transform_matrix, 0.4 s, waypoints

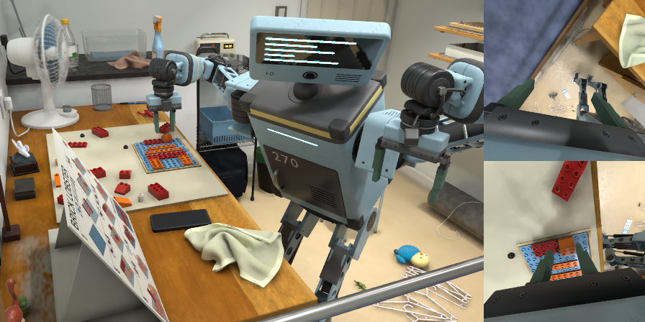R 206 -501 65, 0 0 -100, -90 45 0, 42. L 333 384 227, 0 0 -100, 0 -100 0, 110. Base. Camera 1177 648 645, -70 -57 -42, -65 76 5
right matrix: -0.446 -0.895 0.001 0.206 -0.895 0.446 -0.001 -0.501 0.000 -0.001 -1.000 0.065; gripper: 0.042
left matrix: 1.000 0.000 0.001 0.333 0.000 -1.000 0.000 0.384 0.001 0.000 -1.000 0.227; gripper: 0.110
base: 0.000 0.000 0.000

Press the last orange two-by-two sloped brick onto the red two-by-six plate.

right matrix: -0.400 -0.916 0.000 0.352 -0.916 0.400 -0.002 -0.542 0.002 -0.001 -1.000 0.091
